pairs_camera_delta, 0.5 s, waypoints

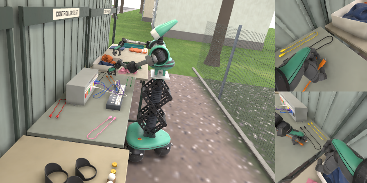R -256 -435 2696, 1 99 12, -88 6 -47, 16, tips 17 25 107, 17 68 108, 6 44 75, -10 41 66, -21 39 60. L -303 -191 2583, -7 80 60, 98 18 -12, 16, tips 17 -25 107, 17 -69 108, 6 -44 74, -10 -40 66, -21 -39 59. Base. Camera 1646, 13 -92 -36

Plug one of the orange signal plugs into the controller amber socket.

R: position x=+0 y=+0 z=+0 grip=-1 thumb thumb_x=-1 thumb_y=+0 thumb_z=+0 index index_x=+0 index_y=+0 index_z=+0 middle middle_x=+0 middle_y=+0 middle_z=+1 ring ring_x=+0 ring_y=+0 ring_z=+0 little little_x=+0 little_y=+0 little_z=-1 | L: position x=-11 y=+10 z=+8 rotation rx=+0.2 ry=+1.4 rz=+1.1 grip=-1 thumb thumb_x=+0 thumb_y=+0 thumb_z=+0 index index_x=+0 index_y=+0 index_z=+0 middle middle_x=+0 middle_y=+0 middle_z=+0 ring ring_x=+0 ring_y=+0 ring_z=-1 little little_x=+0 little_y=+0 little_z=+0 | base forward=+0 left=+0 turn_left=+0.0
